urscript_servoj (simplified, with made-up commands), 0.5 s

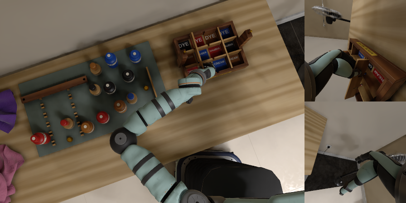R joints 126 121 -97 131 -124 89 -152, 418 -405 1052, 0 0 -100, 96 -30 0, 81, tips 13 -10 103, 18 89 104, 3 90 105. L joints 65 63 -54 107 75 -52 -10, 590 157 874, 52 13 -84, -25 97 -1, 1, tips 12 -33 105, 18 -46 105, 3 -46 106. Torso joints 181. Base. Camera 315 356 1978, 12 0 -99, 1 -100 0
right: servoj([2.1973, 2.1150, -1.6893, 2.2780, -2.1639, 1.5504, -2.6592])
right: rq_move(0)
right: set_thumb([0.013, -0.010, 0.103])
right: set_index([0.018, 0.089, 0.104])
right: set_middle([0.003, 0.090, 0.105])
left: servoj([1.1332, 1.0938, -0.9462, 1.8674, 1.3059, -0.9049, -0.1770])
left: rq_move(252)
left: set_thumb([0.012, -0.033, 0.105])
left: set_index([0.018, -0.046, 0.105])
left: set_middle([0.003, -0.046, 0.106])
set_torso([0.181])
set_base([0.000, 0.000, 0.0000])

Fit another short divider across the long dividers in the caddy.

left: servoj([1.1470, 1.0911, -0.9546, 1.8403, 1.3822, -0.9088, -0.2044])
left: rq_move(255)
left: set_thumb([0.013, -0.047, 0.099])
left: set_index([0.017, -0.038, 0.102])
left: set_middle([0.003, -0.040, 0.103])
set_base([0.000, 0.000, -0.0002])
